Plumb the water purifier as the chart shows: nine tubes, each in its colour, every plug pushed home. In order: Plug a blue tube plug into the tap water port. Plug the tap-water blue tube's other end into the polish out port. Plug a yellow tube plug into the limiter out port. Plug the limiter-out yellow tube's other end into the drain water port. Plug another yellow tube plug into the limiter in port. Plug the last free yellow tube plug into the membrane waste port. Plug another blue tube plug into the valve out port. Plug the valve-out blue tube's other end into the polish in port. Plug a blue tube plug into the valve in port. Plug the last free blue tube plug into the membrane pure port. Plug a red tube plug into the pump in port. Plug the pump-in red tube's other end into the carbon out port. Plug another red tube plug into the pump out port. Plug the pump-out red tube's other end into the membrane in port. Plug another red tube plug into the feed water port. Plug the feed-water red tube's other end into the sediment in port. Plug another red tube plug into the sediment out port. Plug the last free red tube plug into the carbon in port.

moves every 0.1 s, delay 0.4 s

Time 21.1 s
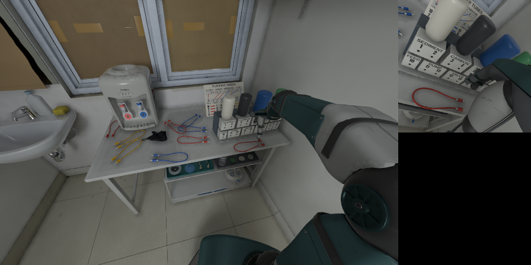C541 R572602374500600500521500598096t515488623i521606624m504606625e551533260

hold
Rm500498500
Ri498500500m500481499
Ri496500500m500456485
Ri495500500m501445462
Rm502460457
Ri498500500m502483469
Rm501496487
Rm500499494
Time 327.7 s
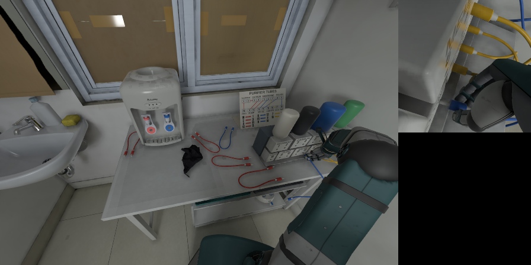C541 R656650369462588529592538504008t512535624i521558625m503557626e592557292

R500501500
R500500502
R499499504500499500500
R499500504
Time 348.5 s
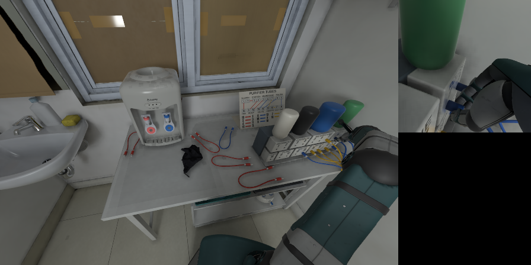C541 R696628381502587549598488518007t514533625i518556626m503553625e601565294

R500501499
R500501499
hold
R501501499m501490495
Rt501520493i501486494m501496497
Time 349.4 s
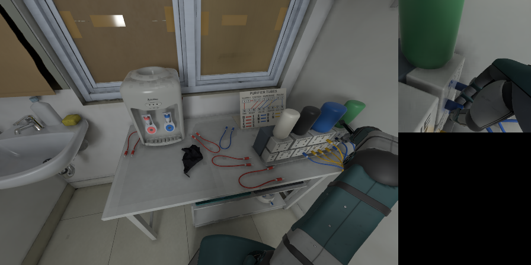C541 R697628380503587549598488517007t516533625i519556626m504553625e601565292

R497470482500502500500t500496500i501503500m500503500
R495466474500503500500t500499500
R495465469500503500500i500499500
R496470471500503500500
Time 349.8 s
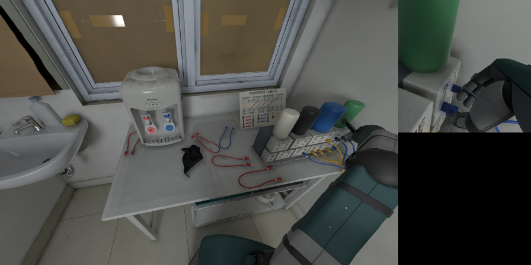C541 R696624378503587549598488516024t515527624i521567625m504566625e601563291

R498479478500503500500
R499489488
R500496495
R501500499499500501500
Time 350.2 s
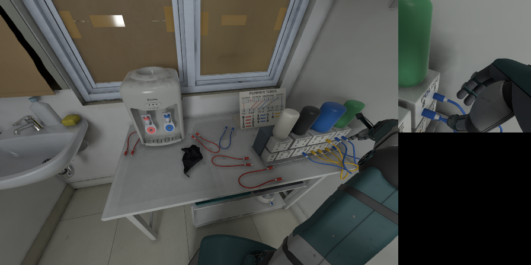C541 R695610367505587549598487512028t515525624i521568625m504568625e595554284

hold
hold
hold
Rt500497501i499506502m500497498
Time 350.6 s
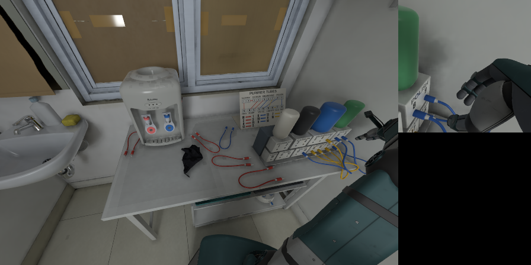C541 R694606362506587549599487510028t515525624i521568625m504568625e592550280

Rt500485502i498518502m501484486
Rt500472501i496529500m501477469
Rt500469498i495530497m501482459
Rt500477496m501493467
Rm501498484
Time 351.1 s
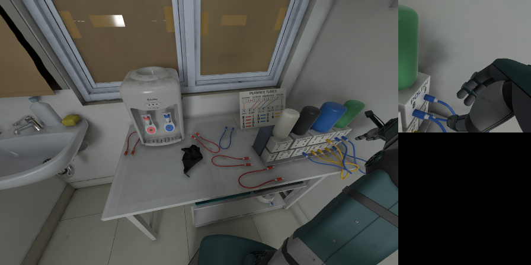C541 R694606362506587549599488510029t515525625i521569626m504567625e592550280

Rm501499494
Rm500500497
hold
hold
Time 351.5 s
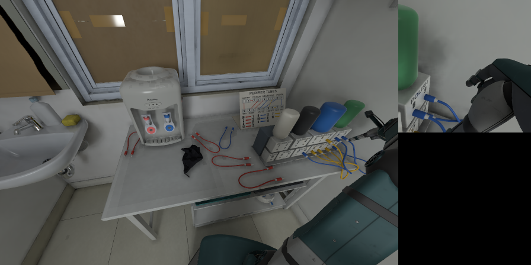C541 R694606362506587549599488510068t515491624i516604624m506544579e592550280

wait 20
R498498501500499499500t501502501i500499501
R492489505497495496500t500517502i499483502
R484477509495491493500
R476464514492486490500i500488500
R469456519489482487500t500508499i500492499
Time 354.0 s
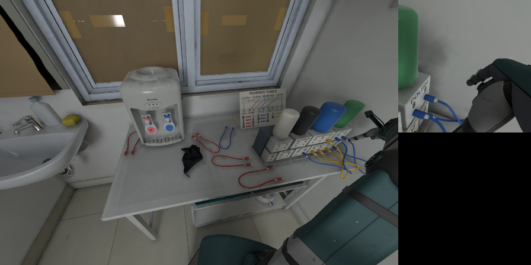C541 R694606362506587549599488510072t515488623i516605624m506544575e592550280

R466453521489480485500t500509499i500490499
R464452521489480484500t500511500i500488500
R464452521489481484500t500512500i500488500
R464453521490481484500t500510500i500490500
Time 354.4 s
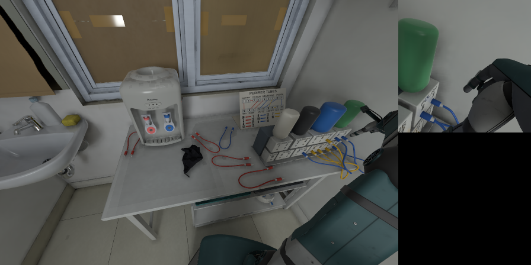C541 R688597366508590543595480524047t515504625i515588626m506544575e587547280

R464453521490481483500t500509500i500495500
R464453521490481483500t500499500i500497500
R464453521491482482500t501508498i501489498m500500498
R463456521491482482500t500503499i500496499m500500499
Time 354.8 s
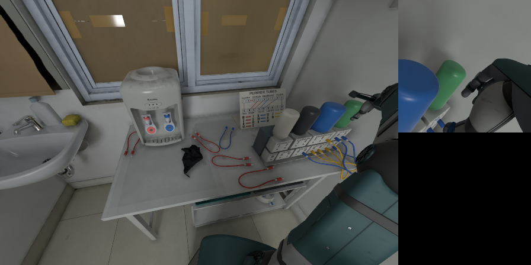C541 R674576374519593531577466554029t515516625i515575625m506544575e579543279

R459463523491481482500t501513497i501489497m500500498
R455476526491481482500t500501500i500501500m500500501
R454501527492482486500t501506499i501494499m500500499
R456524526494485490500t499494502i499508502m500500502
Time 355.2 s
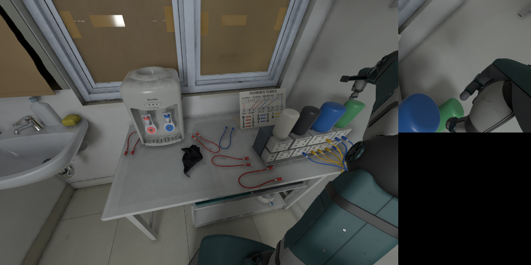C541 R660556382536590525548459578019t515522624i515568625m506543574e574541279

R460539524495488494500
R461544523495489496500
R462545523496490496500
R463545523496490496500
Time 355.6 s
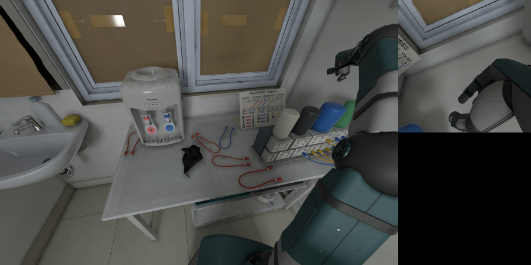C541 R642546392551582525514463592008t516530623i516562624m506543573e569540281

R463545522495490496500
R463545522495490496500
R462544522496490496500
R462544521496490496500
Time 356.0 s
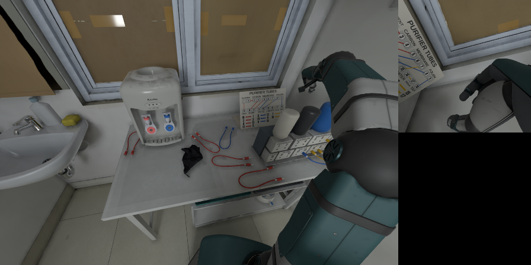C541 R627564402553580529495469595016t515525624i515569625m506543575e564539280

R463545522496490495500
R463544522497490495500
R463545522497490495500
R463544521497490495500
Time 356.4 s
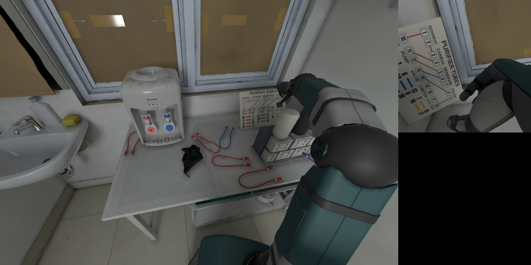C541 R611583411554578531479476595017t515524624i515569625m506543575e562541285

R463545521497490495500
R463545521497490495500
R463544521497490495500
R462544521497490495500
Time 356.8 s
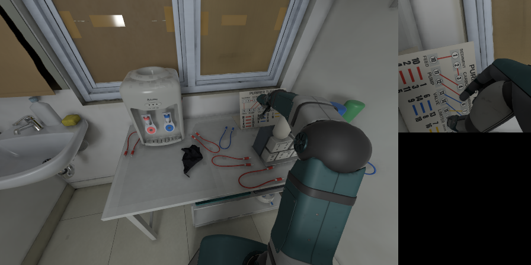C541 R596602421555576536463484591017t515524624i515569625m506543575e560545293

R463544521498490495500
R464544521498491495500
R469536517498492496500
R477526512499494497500
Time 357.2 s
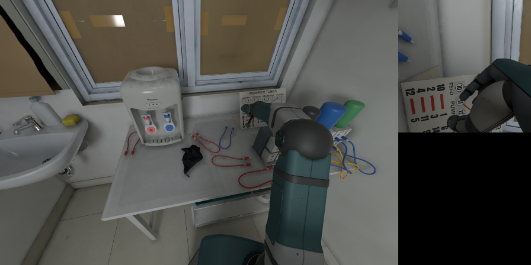C541 R581622430555574540449492585017t515524624i515569625m506543575e557552304

R487514507
hold
hold
R499499499
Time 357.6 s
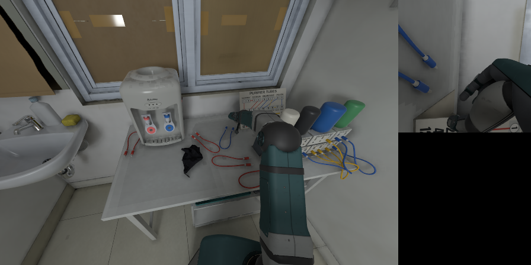C542 R567640439554571544437499578017t515524624i515569625m506543575e554562315

R499501499
R500506499
R500513498
R500520497
